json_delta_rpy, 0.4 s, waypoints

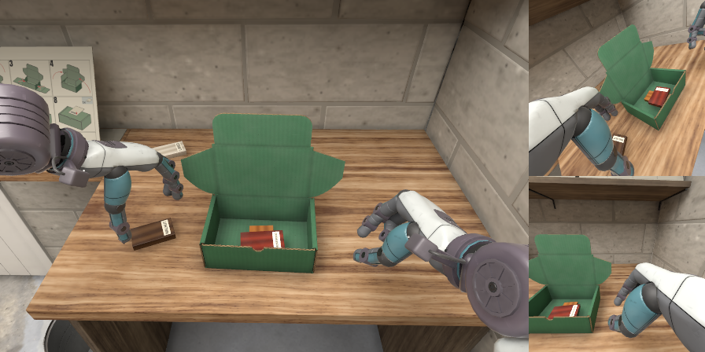R 611 -231 943, 17 53 -83, 99 -8 15, 11, tips 21 36 153, 23 80 155, 9 54 93. L 590 140 944, -1 -8 -100, -96 28 -1, 99, tips 22 2 154, 30 -117 155, 6 -117 155. Base. Camera 236 -166 1379, 73 20 -65, 25 -97 -1

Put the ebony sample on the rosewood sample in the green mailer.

{"right": {"position": {"x": 0.5, "y": 0.2, "z": -0.1}, "rotation": {"roll": -0.1, "pitch": 0.0, "yaw": 0.0}, "thumb": {"thumb_x": 0.2, "thumb_y": -0.2, "thumb_z": 0.0}, "index": {"index_x": -0.1, "index_y": 0.3, "index_z": 0.0}, "middle": {"middle_x": 0.0, "middle_y": 0.5, "middle_z": -0.5}}, "left": {"position": {"x": 48.9, "y": 46.1, "z": -1.9}, "rotation": {"roll": 0.1, "pitch": 0.6, "yaw": 9.4}, "thumb": {"thumb_x": 0.1, "thumb_y": -0.6, "thumb_z": 0.1}, "index": {"index_x": 0.0, "index_y": 0.3, "index_z": 0.0}, "middle": {"middle_x": 0.0, "middle_y": 0.2, "middle_z": 0.0}}, "base": {"forward": -0.1, "left": 0.1, "turn_left": 0.0}}
